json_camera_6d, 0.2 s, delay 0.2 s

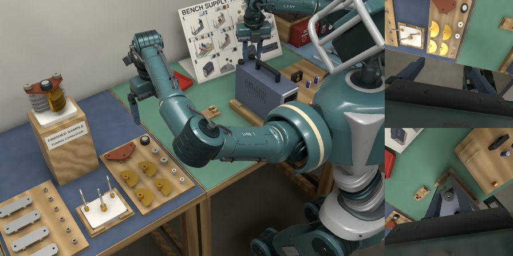R 209 -255 1479, 4 74 67, 99 -10 4, 36. L -98 -47 1148, 4 74 67, 82 -41 40, 110. Base. Camera 1001, -4 -74 -67
{"right": {"position": [0.209, -0.255, 1.479], "rotation": [-0.097, -0.667, 0.738, 0.994, -0.098, 0.042], "gripper": 0.036}, "left": {"position": [-0.098, -0.047, 1.148], "rotation": [-0.567, -0.533, 0.627, 0.822, -0.406, 0.399], "gripper": 0.110}, "base": [0.000, 0.000, 0.000]}

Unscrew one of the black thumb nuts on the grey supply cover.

{"right": {"position": [0.209, -0.255, 1.479], "rotation": [0.384, -0.635, 0.671, 0.922, 0.226, -0.314], "gripper": 0.036}, "left": {"position": [-0.098, -0.047, 1.148], "rotation": [-0.567, -0.533, 0.627, 0.822, -0.406, 0.399], "gripper": 0.110}, "base": [0.000, 0.000, 0.000]}
